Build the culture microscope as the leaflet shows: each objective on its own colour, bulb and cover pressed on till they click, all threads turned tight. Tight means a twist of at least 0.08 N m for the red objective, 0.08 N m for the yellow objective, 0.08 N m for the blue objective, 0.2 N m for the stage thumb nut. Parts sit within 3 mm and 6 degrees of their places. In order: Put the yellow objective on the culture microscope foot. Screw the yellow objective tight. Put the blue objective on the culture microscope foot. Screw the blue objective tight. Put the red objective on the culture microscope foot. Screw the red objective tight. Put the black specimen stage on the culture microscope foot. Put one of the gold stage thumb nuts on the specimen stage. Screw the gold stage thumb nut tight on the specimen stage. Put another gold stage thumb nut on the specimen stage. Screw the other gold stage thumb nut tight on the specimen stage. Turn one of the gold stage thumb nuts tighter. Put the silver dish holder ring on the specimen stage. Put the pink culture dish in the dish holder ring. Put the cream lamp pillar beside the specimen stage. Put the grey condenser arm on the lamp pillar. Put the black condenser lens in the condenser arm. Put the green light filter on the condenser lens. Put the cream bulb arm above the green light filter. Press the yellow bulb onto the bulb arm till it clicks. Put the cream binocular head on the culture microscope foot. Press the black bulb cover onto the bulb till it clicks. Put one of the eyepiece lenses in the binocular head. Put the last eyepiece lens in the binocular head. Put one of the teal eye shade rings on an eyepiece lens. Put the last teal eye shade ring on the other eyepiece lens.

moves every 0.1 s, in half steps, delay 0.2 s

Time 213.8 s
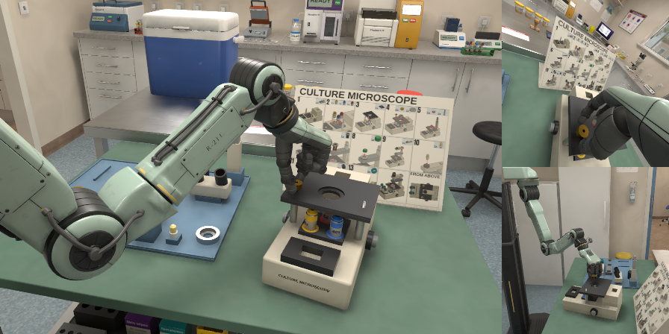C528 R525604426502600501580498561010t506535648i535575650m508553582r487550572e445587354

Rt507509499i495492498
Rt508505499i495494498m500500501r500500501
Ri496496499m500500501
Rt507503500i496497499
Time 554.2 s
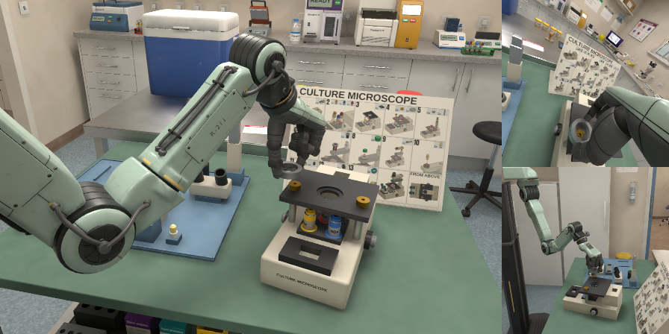C528 R524595426499600502573499569031t520522649i519590650m508554576r486552568e448586355

R572532496501514497500
R544536497t499510499
R518532500501504497500
R503520501
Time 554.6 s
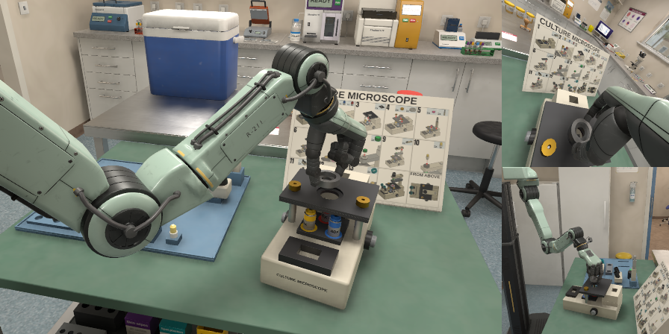C528 R542600425500600502580499560031t519522649i519590650m508554576r486552568e457580357

hold
hold
Rt501510498
hold
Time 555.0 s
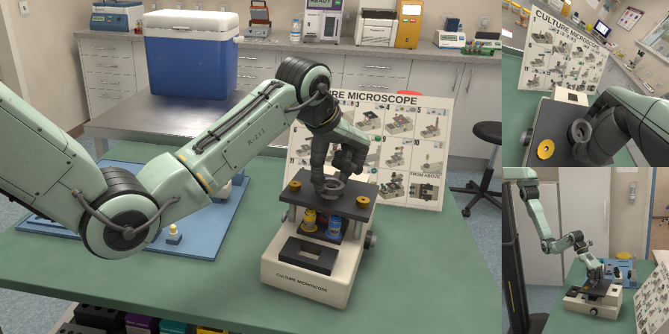C528 R543603425500600502580499559031t518522649i519590650m508554576r486552568e457581357

hold
hold
R499500498
R499504498
R500508500
